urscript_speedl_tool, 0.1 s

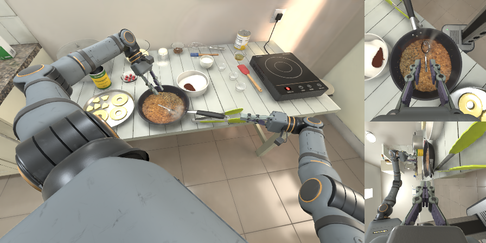R 266 498 358, -93 16 33, 15 99 -5, 0. L -119 479 508, 47 82 -33, -59 2 -81, 22. Camera 610, 0 83 56, 100 0 0

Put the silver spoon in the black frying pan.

halt
